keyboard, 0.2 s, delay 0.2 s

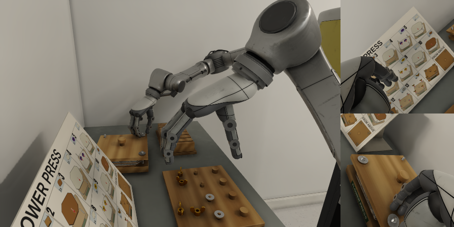R -106 371 821, 0 100 0, -76 0 -65, 28, tips 15 28 134, 26 72 135, 7 73 135, -12 46 60. L 63 197 357, 0 100 0, 100 0 5, 104, tips 9 10 133, 25 -112 135, 6 -113 135, -11 -113 131. Base. Camera 454, 1 33 94, 100 -2 0

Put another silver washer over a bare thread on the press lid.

R> d5 r13 s6 q1 x1 ring 1 -2 4
